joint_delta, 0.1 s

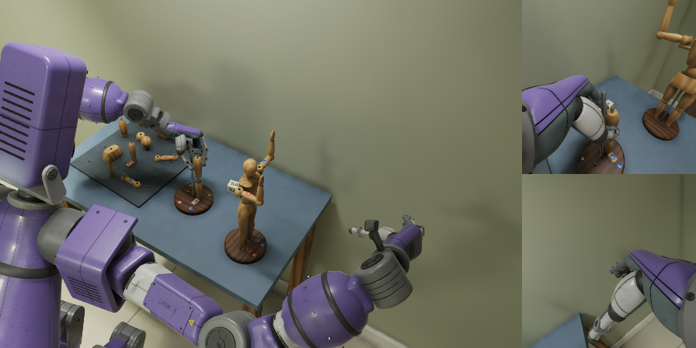R joints 130 111 -48 62 109 -80 29, 311 -695 359, 67 47 -57, 57 -82 0, 96, tips 15 -12 123, 21 106 124, 4 106 125, -13 107 122. L joints 139 15 -97 91 103 -36 46, 508 -191 166, -37 -45 -81, -77 64 0, 10, tips 15 -29 124, 15 -63 125, 7 -44 63, -10 -42 56. Torso joints 230. Base. Camera -340 -616 1094, 68 19 -71, 33 -94 6

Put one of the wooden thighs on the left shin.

Ri500500500r500500500 L498500499500497501501490t501487496i502513496m500500500r500500501 B500500500
